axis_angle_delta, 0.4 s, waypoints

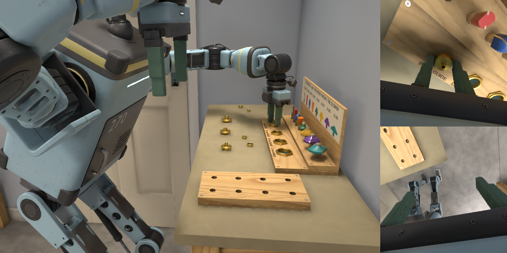R 349 -275 301, 1 -1 -100, 0 -100 1, 110. L 536 332 37, 0 0 -100, 54 -84 0, 34. Base. Camera 509 -751 396, -25 91 -33, 97 25 -4

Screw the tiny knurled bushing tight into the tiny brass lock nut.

right position: 0.0 0.0 0.0
left position: 0.0 0.0 0.0; rotation: -0.04 -0.07 -1.00 0.3; gripper: 2.3
base: 0.0 0.0 0.0
